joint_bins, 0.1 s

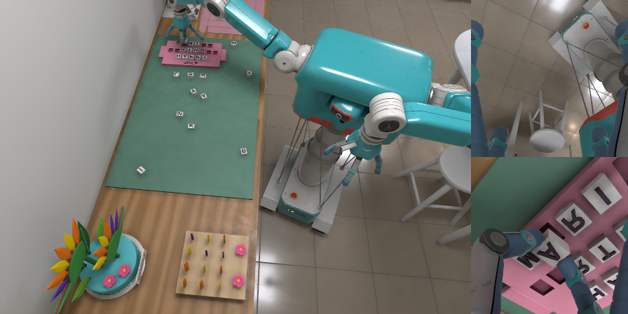R joints 18 120 -127 59 22 65 46, -78 -817 52, 0 1 -100, 94 35 0, 22, tips 0 -17 123, 89 0 114, 0 19 123, -89 0 114. L joints 124 38 -78 83 -58 97 -16, 417 34 271, 0 0 -100, 0 -100 0, 126, tips 0 73 123, 73 0 123, 0 -73 123, -73 0 123. Torso joints 337. Base. Camera 931 -110 983, -47 -19 -86, -41 91 2

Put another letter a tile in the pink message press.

128 127 128 128 129 128 130 14 128 128 128 128 128 128 128 128 128 128 128 128 128 128 128 128 128 128 128 255 128 128 128 128 128 128 128 128 128 128 128 128 128 128 128 128
